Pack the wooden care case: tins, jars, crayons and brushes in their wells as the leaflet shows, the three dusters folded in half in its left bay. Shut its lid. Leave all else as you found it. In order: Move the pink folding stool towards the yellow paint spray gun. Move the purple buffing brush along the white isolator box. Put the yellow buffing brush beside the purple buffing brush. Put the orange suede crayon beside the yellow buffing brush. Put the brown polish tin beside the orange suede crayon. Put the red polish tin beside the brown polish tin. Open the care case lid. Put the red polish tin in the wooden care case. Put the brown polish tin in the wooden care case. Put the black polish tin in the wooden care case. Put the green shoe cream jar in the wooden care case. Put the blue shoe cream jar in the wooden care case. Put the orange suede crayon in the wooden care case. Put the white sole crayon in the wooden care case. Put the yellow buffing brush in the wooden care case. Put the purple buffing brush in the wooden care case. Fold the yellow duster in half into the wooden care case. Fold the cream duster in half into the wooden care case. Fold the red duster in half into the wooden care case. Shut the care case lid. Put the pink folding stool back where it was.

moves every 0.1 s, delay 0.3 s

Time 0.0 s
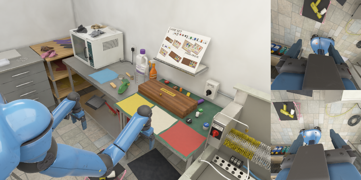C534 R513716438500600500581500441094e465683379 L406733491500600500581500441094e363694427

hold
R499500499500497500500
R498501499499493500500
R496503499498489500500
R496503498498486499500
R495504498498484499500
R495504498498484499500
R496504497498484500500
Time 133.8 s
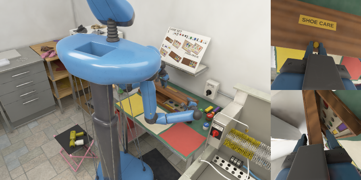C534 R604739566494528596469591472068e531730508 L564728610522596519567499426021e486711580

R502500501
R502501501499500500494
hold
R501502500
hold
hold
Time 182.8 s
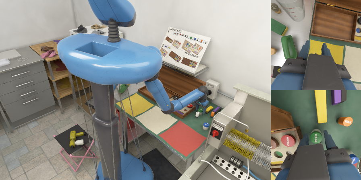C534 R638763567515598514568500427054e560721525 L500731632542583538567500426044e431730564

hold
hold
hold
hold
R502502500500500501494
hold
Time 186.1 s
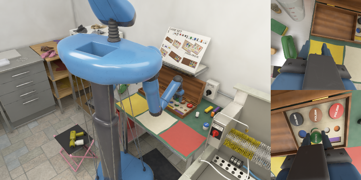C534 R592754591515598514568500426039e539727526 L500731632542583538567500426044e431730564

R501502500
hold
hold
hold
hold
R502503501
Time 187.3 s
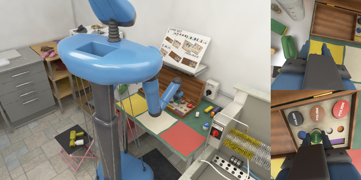C534 R592759591515598514568500426039e537728524 L500731632542583538567500426044e431730564

R501503500
R501503501
R501503501
R502503500
R502503500
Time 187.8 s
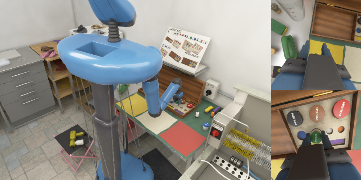C534 R592760591515598514568500426039e537728524 L500731632542583538567500426044e431730564

R501503500
R501503500
R501503500
R501503501
hold
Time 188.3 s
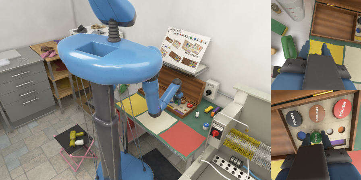C534 R592761591515598514568500426039e537728524 L500731632542583538567500426044e431730564

hold
R502501501
hold
hold
R501501500
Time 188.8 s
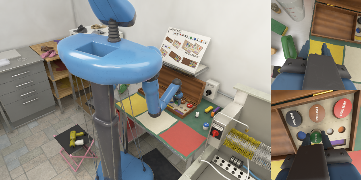C534 R592761591515598514568500426039e537728524 L500731632542583538567500426044e431730564

R501501500500500500515
hold
hold
hold
hold
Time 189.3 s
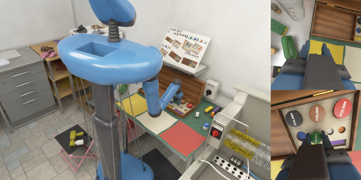C534 R592761591515598514568500426042e537728524 L500731632542583538567500426044e431730564

hold
R501491500
R502481498500501500500
R508481490500505500500
R514485481500510500500
R519492474500513500500
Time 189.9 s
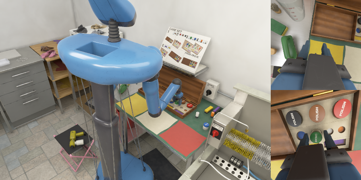C534 R592759591515598514568500426054e537728524 L500731632542583538567500426044e431730564

R521499471499514501500
R521502470499515501500
R521501470500515500500
R521501470500515499500
R520501470500515500500
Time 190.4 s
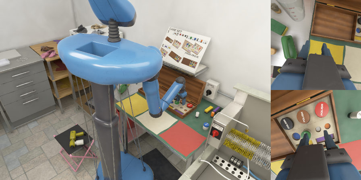C534 R599752580517598511553500415054e539728523 L500731632542583538567500426044e431730564

R520501470499515500500
R521501470499514500500
R521501471500514500500
R521501471500515500500
R521501470500515500500
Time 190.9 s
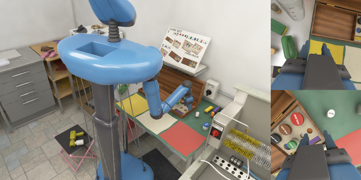C534 R610752564519598506527500404054e540728519 L500731632542583538567500426044e431730564

R521501470499515500500
R520502470499515500500
R520501470500515500500
R521501471500514500500
R520501471499514500500
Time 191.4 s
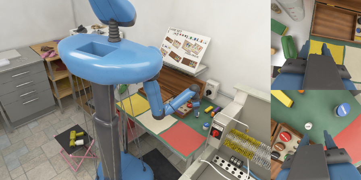C534 R621752547520598500499500400054e544727517 L500731632542583538567500426044e431730564

R520501470499515500500
R520503471500514500500
R516514478500510500500
R511524485499505499500
R505525493499502499500
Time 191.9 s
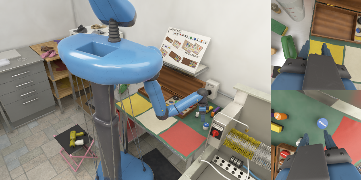C534 R632752531519598494471500404054e550726515 L500731632542583538567500426044e431730564

R502521499
R501512500500500500500
hold
hold
hold
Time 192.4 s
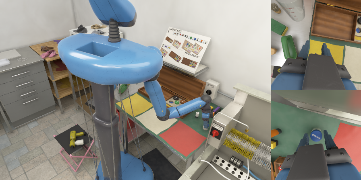C534 R636762523519598492461500408054e551726513 L500731632542583538567500426044e431730564

R501502501500500500494
hold
hold
hold
hold
R502501500500500500494
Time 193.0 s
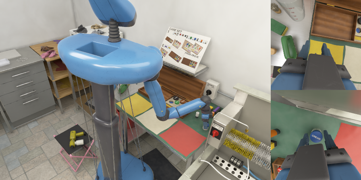C534 R636763523519598492461500408054e550726513 L500731632542583538567500426044e431730564

hold
R501501500500500501494
hold
R501501500500500500494
hold
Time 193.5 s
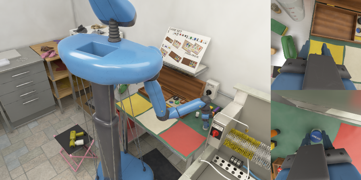C534 R636763523519598492461500408039e550726513 L500731632542583538567500426044e431730564

hold
hold
hold
R502490501
R502478501
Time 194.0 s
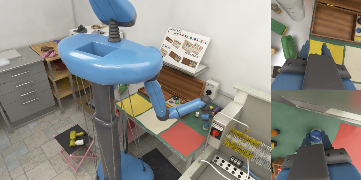C534 R636763523519598492461500408039e550726513 L500731632542583538567500426044e431730564

R500470503500498500500
R498468506500496500500
R494479511500492501500
R490494517500488501500
R489501519500486500500
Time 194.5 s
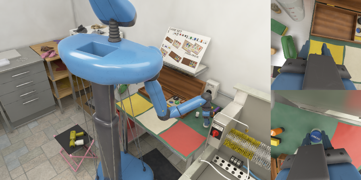C534 R636753524519598493463500407039e553725514 L500731632542583538567500426044e431730564

R489501520500485500500
R489501520500485500500
R488501519500486500500
R488501519500486501500
R489501519500486501500
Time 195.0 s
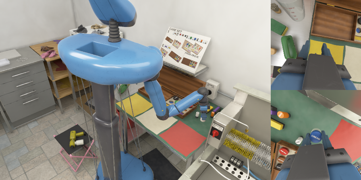C534 R630749532520598497484500401039e550726515 L500731632542583538567500426044e431730563

R489502519500486500500
R489501520500486500500
R488501520500485500500
R488501519500485500500
R489501519501486501500
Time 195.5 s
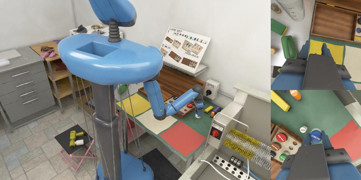C534 R622749544520598502514500401039e544727516 L500731632542583538567500426044e431730564

R489501519501486501500
R488501519500486500500
R488501520500485500500
R489501520500485500500
R489500519500486500500
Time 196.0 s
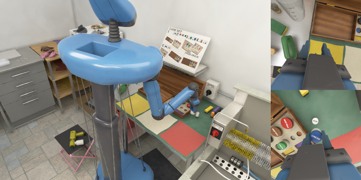C534 R616749553518598508538500407039e542728517 L500731632542583538567500426044e431730563

R487500521500486500500
R485501523500487501500
R482501528500492501500
R479501533
R477501535500499500500
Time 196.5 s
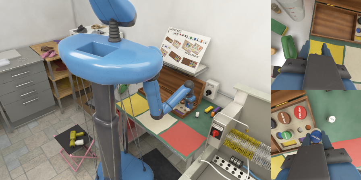C534 R608749564516598512562500421039e540728518 L500731632542583538567500426044e431730563

R477500535
R477500535
R477501534
R477501534
R478502534
